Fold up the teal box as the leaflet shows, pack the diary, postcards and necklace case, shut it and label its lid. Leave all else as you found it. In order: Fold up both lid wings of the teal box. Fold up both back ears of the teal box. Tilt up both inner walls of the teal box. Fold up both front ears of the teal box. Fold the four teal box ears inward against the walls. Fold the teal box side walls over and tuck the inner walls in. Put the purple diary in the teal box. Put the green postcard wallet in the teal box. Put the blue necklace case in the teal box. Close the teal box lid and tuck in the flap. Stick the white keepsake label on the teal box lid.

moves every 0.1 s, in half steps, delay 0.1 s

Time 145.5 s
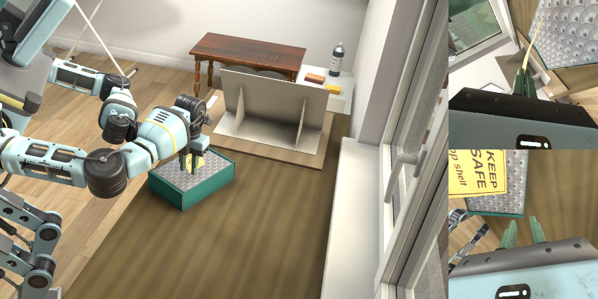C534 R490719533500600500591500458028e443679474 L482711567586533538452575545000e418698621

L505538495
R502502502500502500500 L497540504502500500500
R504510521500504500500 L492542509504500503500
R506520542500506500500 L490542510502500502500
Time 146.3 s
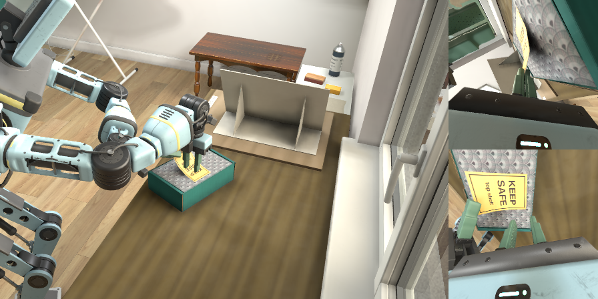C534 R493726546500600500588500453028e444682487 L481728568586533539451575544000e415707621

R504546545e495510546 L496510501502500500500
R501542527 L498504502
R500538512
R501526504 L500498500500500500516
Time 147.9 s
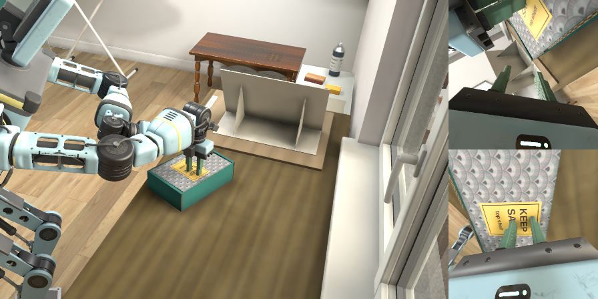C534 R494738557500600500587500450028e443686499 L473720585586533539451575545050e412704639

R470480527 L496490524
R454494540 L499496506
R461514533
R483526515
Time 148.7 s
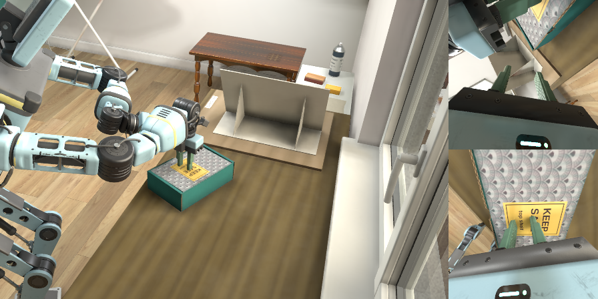C534 R485739565500600500587500450028e443687501 L472717591586533539451575545050e410703645

R500426488500500500540
R501412476500500500540e507454475
R503408464502500500532e508450467
R504414458
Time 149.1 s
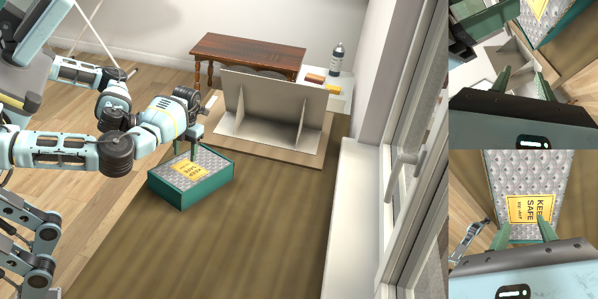C534 R486725562500600500587500450062e444681498 L472717591586533539451575545050e410703645

R503432462
R501450472e503468482
R501474486e500478488
hold
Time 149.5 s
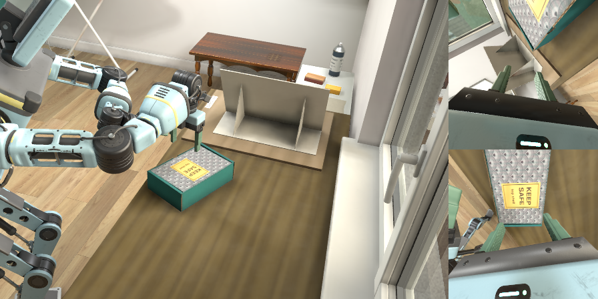C534 R486710554500600500587500450079e445673492 L472717591586533539451575545050e410703645

hold
hold
hold
hold
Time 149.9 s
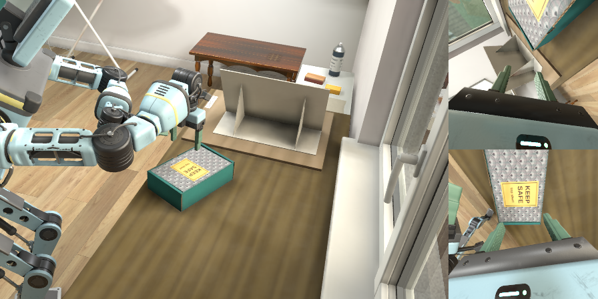C534 R486709554500600500587500450079e445672491 L472717591586533539451575545050e410703645

hold
hold
hold
hold
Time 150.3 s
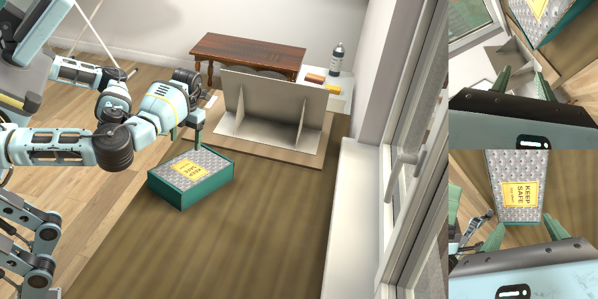C534 R486709554500600500587500450079e445672491 L472717591586533539451575545050e410703645

done
